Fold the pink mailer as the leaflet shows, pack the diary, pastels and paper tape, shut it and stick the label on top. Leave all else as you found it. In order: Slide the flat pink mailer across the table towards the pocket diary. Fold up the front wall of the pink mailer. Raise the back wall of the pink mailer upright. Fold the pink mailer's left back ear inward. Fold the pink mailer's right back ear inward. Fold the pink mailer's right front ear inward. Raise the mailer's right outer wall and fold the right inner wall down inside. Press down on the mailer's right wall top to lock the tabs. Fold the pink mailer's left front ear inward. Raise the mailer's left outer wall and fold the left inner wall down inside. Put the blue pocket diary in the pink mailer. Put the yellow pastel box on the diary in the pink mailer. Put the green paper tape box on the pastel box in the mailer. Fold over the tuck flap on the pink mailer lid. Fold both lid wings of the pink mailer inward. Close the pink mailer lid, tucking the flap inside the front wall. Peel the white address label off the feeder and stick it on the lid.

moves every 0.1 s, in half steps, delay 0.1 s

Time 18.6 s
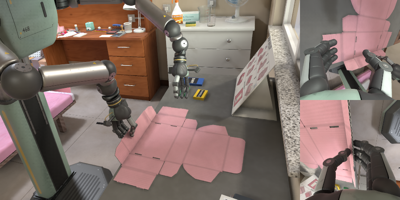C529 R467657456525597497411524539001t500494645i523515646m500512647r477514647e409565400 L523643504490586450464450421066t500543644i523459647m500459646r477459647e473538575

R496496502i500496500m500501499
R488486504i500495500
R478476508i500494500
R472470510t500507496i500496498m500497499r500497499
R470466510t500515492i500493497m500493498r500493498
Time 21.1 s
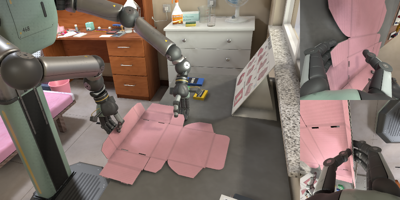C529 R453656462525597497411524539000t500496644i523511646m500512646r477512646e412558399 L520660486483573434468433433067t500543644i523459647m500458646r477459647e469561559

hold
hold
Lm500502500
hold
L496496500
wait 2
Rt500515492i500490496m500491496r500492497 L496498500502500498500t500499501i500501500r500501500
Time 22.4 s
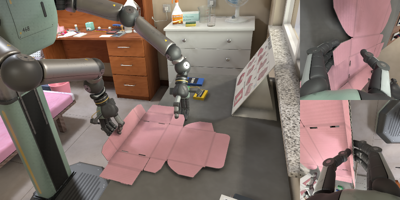C529 R453657461525597497411524539001t500495645i523513647m500513646r477514646e412559399 L521661486484576437468436430058t500535645i523467647m500459646r477466647e469560558

R500452500t500498500i500502500m500502500r500502500 L498504504506500496500t500488497i500504499m500508500r500503499
R508426498500500502500t500492500i500506500m500506500r500506500 L498504504t500481495i500508498m500510499r500508498
R550448492502500514500t500485500i500509499m500510500r500510500e526458514 L498500504502500498500t500479494i500513498m500514498r500512498
R594490483502500526500t500483500i500511499m500512500r500512500e542472546 L496500502502500500500t500483495i500513498m500513498r500513498
R604514483502500528500t500485500i500510500m500512500r500512500e548480564 L498500502502500500500t500491498m500510499r500510499
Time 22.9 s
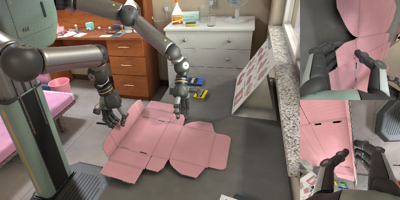C529 R461647460518598498410518539017t500486645i523519646m500520646r477522646e415552400 L521662487486579440466439428027t500518641i523474645m500473645r477474645e469559558

R588526485504500524500i500506500m500507500r500510500e546492574 Lt500514505i500496502m500497502r500496502
R576532488502500520500i500502500m500503500 Li500492503
R548548492502500510500i500499500m500499500 Li500491503
R516566496r500499500 Li500496501r500496501
R498564494m500498500r500498500
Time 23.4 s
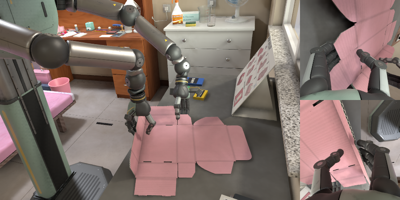C529 R480657457499600500408499538037t500474645i523526646m500528646r477534647e426552419 L521663488486579441466440428037t500527644i523471648m500473647r477473646e470559558

R496550496m500497500r500496500 L496496498i500501499r500499500
R498534498m500497500
R498522500m500501500r500499500 Li500502499
R494520500t500504500i500497500m500498500r500497500 L494492498502500500500r500502500
Ri500498500m500499500r500498500 L494488496506500500500i500502499
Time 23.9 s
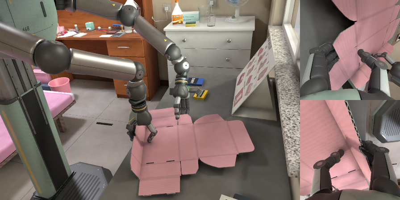C529 R481666457502600500408502539032t500476643i523525646m500526646r477533647e425558422 L521662487486579440466440428039t500529645i523471647m500472647r477470647e469559558

R492518500500500504500 L492482490510500500500r500504499
L490474484514500498500r500506499
L486472478520500496500i500502500r500508498
L486472472524500494500r500510498
Ri500498500m500499500r500496500 L484474464528500492500r500512498
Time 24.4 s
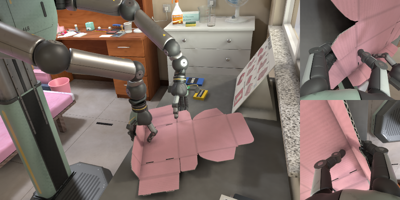C529 R481666456503600499408503539027t500480642i523523646m500525646r477533647e425558422 L519658486489586451464450421039t500529645i523471646m500472647r477464647e471552557

Rt500500502 L482478458530498492500r500515498
L480482452532498490500r500519498
Rm500499500r500496500 L478484446530500490500i500503500r500523497
Rt500497504i500499500m500498500 L476488444528500490500r500525497e477500414
Ri500498500r500496500 L474496448528496492500t500496500i500502500m500502499r500509498e471516408
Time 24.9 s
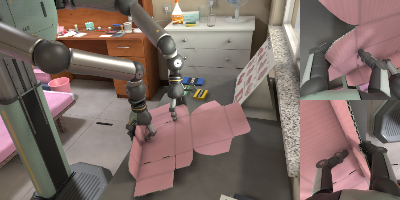C529 R480666456502600499408502539017t500489639i523521646m500524646r477531647e425558422 L517655478498596474460475412040t500530644i523472646m500472647r477457648e471544543

Rm500498500 L472504454528496494500t500488498i500505499m500506498e463520402
L472506458528496494500t500480495i500509498m500510497r500516497e457520400
Rt500488507 L470504464522496496500t500480495i500511498m500510498r500524498
R498512508t500486507
Ri500501500r500499500 Lt500487496
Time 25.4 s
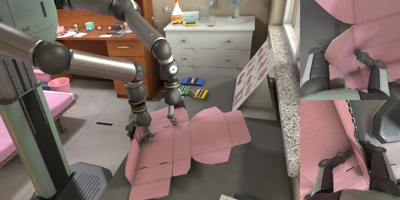C529 R480667456501600500408501538010t500495637i523520646m500522646r477529647e425558422 L516656471504599486459489409021t500519642i523474645m500481644r477443647e467546530

L478502486t500493498i500507499m500502500r500528498
Rt500484508 Lt500497499i500505499m500499500r500526498
Lt500499500i500504500m500498501r500525499
R498506508500496498500t500487507i500498500m500498500r500497500 Lt500502501i500502501m500497501r500523499
R492494506496486494500t500493505i500495499m500495499r500494499
